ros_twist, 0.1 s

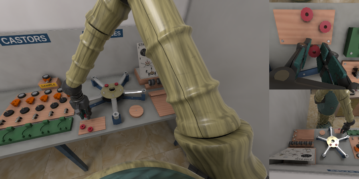R 621 80 53, 1 0 -100, 44 90 0, 26. Base. Head -24 42. Camera 126 -33 625, 68 -30 -66, -40 -91 0

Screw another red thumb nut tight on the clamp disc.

twist: {linear: {x: 0.064, y: -0.163, z: 0.089}, angular: {x: -0.03, y: 0.00, z: 0.75}}
gripper: {position: 0.017}
cmd_vel: {linear: {x: 0.000, y: 0.000}, angular: {z: 0.00}}
head: {pan: 0.00, tilt: 0.00}
